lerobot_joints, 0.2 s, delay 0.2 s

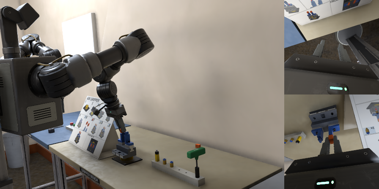R joints 110 16 -120 129 -69 -15 34, 459 -166 149, 30 -8 -95, 25 97 0, 13. L joints 120 27 -110 139 -66 13 155, 370 183 227, 0 0 -100, -71 -70 0, 44. Torso joints 764. Base. Camera -523 -1140 500, 76 64 -14, 64 -77 -7
{"right_j1.pos": 109.9, "right_j2.pos": 16.0, "right_j3.pos": -119.8, "right_j4.pos": 129.2, "right_j5.pos": -69.5, "right_j6.pos": -14.6, "right_j7.pos": 33.8, "right_grip.pos": 12, "left_j1.pos": 119.9, "left_j2.pos": 27.1, "left_j3.pos": -109.9, "left_j4.pos": 139.2, "left_j5.pos": -66.4, "left_j6.pos": 13.3, "left_j7.pos": 155.0, "left_grip.pos": 40, "t1.pos": 763.8, "forward.pos": 0.0, "left.pos": 0.0, "turn_left.pos": 0.0}

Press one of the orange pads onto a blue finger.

{"right_j1.pos": 108.9, "right_j2.pos": 15.9, "right_j3.pos": -120.1, "right_j4.pos": 128.6, "right_j5.pos": -69.4, "right_j6.pos": -15.4, "right_j7.pos": 33.4, "right_grip.pos": 0, "left_j1.pos": 119.8, "left_j2.pos": 27.1, "left_j3.pos": -110.0, "left_j4.pos": 139.0, "left_j5.pos": -66.4, "left_j6.pos": 13.3, "left_j7.pos": 154.8, "left_grip.pos": 40, "t1.pos": 763.7, "forward.pos": 0.0, "left.pos": 0.0, "turn_left.pos": 0.0}
